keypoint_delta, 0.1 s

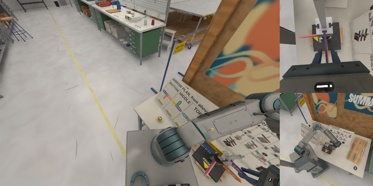R 559 664 -40, -24 91 33, 81 0 59, 30. Base. Camera 834, 0 80 61, 100 0 0

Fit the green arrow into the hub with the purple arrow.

R510468483502500503503500501
